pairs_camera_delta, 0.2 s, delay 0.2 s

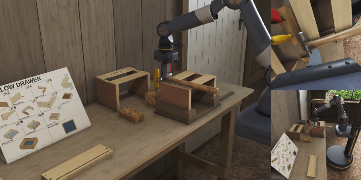R 146 -71 1581, 3 93 37, 73 23 -65, 0. Base. Camera 714, -3 -93 -36

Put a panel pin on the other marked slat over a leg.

position x=+1 y=+8 z=+3 rotation rx=-0.2 ry=+0.1 rz=-0.2
